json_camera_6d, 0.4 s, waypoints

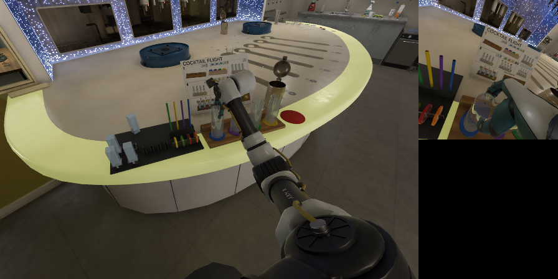R 42 -127 790, -22 70 68, -10 -71 69, 52, tips 15 12 124, 24 80 125, 6 78 125, -10 43 55, -22 41 51. Base. Head -35 41. Camera 595, 0 -74 -67
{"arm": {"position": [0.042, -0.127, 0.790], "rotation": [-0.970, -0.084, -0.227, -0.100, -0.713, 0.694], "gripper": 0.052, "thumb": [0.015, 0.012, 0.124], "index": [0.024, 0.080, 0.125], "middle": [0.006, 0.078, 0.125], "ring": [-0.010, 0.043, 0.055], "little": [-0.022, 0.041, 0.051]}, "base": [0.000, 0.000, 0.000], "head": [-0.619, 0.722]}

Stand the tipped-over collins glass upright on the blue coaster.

{"arm": {"position": [0.042, -0.127, 0.790], "rotation": [-0.970, -0.085, -0.227, -0.100, -0.713, 0.694], "gripper": 0.055, "thumb": [0.015, 0.009, 0.124], "index": [0.024, 0.082, 0.125], "middle": [0.006, 0.080, 0.126], "ring": [-0.010, 0.044, 0.055], "little": [-0.021, 0.041, 0.051]}, "base": [0.000, 0.000, -0.001], "head": [-0.617, 0.722]}
